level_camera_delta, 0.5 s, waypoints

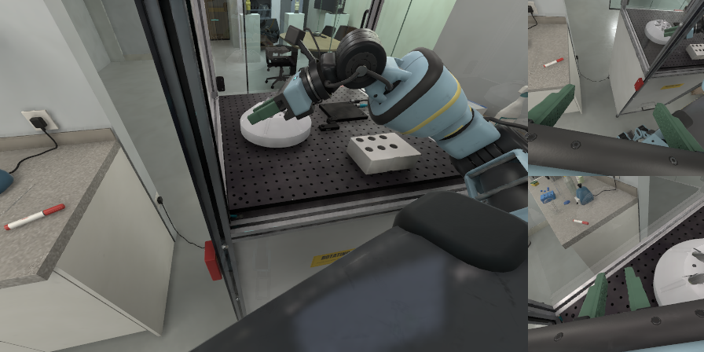R -15 202 416, -79 56 23, 30 2 96, 26. L -348 -28 -92, 12 63 76, 99 1 -16, 110. Base. Head -29 42. Camera 1430, 0 67 74, 100 0 0

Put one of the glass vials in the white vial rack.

R544498570480534457500 L500500501 B500500500
